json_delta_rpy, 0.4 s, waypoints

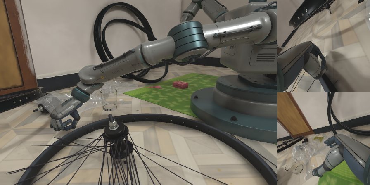R 541 -211 177, 46 74 -49, 84 -54 -1, 93, tips 15 -10 122, 21 103 119, 4 105 123, -13 105 119, -28 102 98. L 743 318 18, 0 8 -100, -80 -59 -5, 0, tips 17 -40 104, 20 -52 102, 7 -33 76, -8 -29 69, -18 -30 62. Camera 388 819 344, 16 -94 -31, -99 -16 -2

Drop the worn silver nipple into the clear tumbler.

{"left": {"position": {"x": 17.4, "y": 9.4, "z": -6.1}, "rotation": {"roll": -4.1, "pitch": -2.6, "yaw": 2.5}, "grip": 0.02, "thumb": {"thumb_x": 0.4, "thumb_y": 8.1, "thumb_z": 0.6}, "index": {"index_x": -1.8, "index_y": -11.5, "index_z": 3.1}, "middle": {"middle_x": 0.1, "middle_y": -1.4, "middle_z": 7.1}, "ring": {"ring_x": -0.4, "ring_y": -1.6, "ring_z": 8.2}, "little": {"little_x": -0.2, "little_y": -1.4, "little_z": 7.1}}}
